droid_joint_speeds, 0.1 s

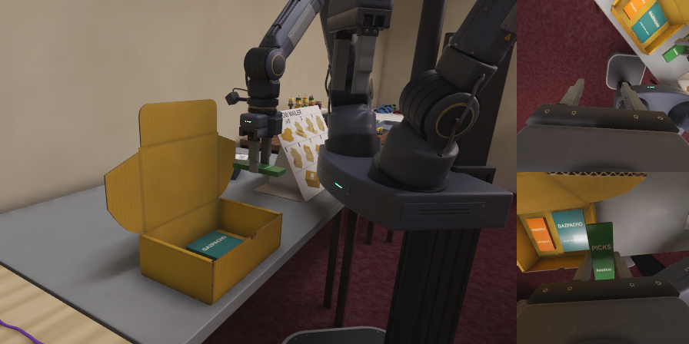R joints -56 47 -22 105 0 44 79, 368 40 183, 0 -1 -100, -65 -76 1, 39. L joints -1 -13 -4 112 -21 81 0, 293 315 382, 0 0 -100, -1 -100 0, 70. Torso joints 574. Base. Camera 510 822 396, -17 -95 -28, -99 16 5

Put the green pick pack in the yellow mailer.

[0.16, 0.67, 0.12, -1.05, 0.10, 0.37, 0.03, 0.71, 0.00, 0.00, 0.00, 0.00, 0.00, 0.00, 0.00, 0.37, 0.000, 0.000, 0.000, 0.00]
